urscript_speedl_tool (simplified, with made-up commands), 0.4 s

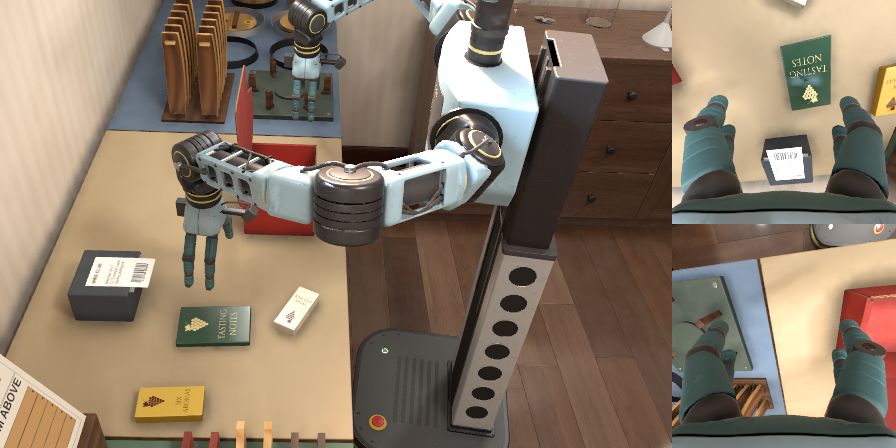R -29 842 1425, 1 100 9, -8 9 -99, 112, tips 19 -66 131, 19 66 131, -19 66 131, -19 -66 131. L -185 841 862, 0 100 0, -14 0 -99, 112, tips 19 66 131, 19 -67 131, -19 -66 131, -19 66 131. Base. Camera 1803, 3 66 75, 100 -5 0

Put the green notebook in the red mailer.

right: speedl(in_tool([0.001, 0.000, 0.000, 0.00, 0.00, 0.00]), a=5)
right: rq_move(11)
right: set_thumb([0.000, 0.020, 0.000])
right: set_index([0.000, -0.020, 0.000])
right: set_middle([0.000, -0.019, 0.000])
right: set_ring([0.000, 0.022, 0.000])
left: speedl(in_tool([0.015, 0.049, 0.032, 0.00, 0.01, -0.22]), a=5)
left: rq_move(0)
left: set_thumb([0.000, -0.005, 0.002])
left: set_index([0.000, 0.007, 0.002])
left: set_middle([0.000, 0.005, 0.002])
left: set_ring([0.000, -0.003, 0.002])
set_base([0.000, 0.001, 0.000])
